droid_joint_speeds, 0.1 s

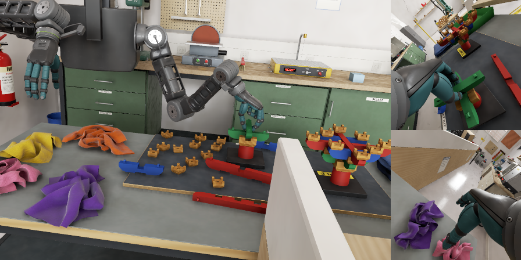R joints 102 17 -92 81 -113 77 -113, 636 5 304, 0 0 -100, 100 0 0, 96, tips 15 -12 123, 21 106 124, 4 106 125, -13 107 122. L joints 12 20 37 112 -17 -103 33, 387 635 147, -1 3 -100, -17 -99 -2, 16, tips 15 -29 124, 24 -60 125, 6 -59 125, -10 -43 56. Torso joints 337. Base. Camera 1573 373 549, -94 5 -34, 2 100 7

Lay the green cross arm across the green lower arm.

[0.00, 0.00, 0.00, -0.01, 0.00, 0.00, 0.00, 0.00, 0.000, 0.000, 0.000, 0.000, 0.000, 0.000, 0.000, 0.000, 0.000, 0.000, 0.000, 0.000, 0.03, 0.02, -0.01, 0.00, 0.00, -0.03, -0.01, 0.81, -0.001, 0.034, 0.001, 0.002, -0.021, 0.001, 0.000, -0.021, 0.001, 0.000, 0.000, 0.000, 0.000, 0.000, 0.000, 0.00]
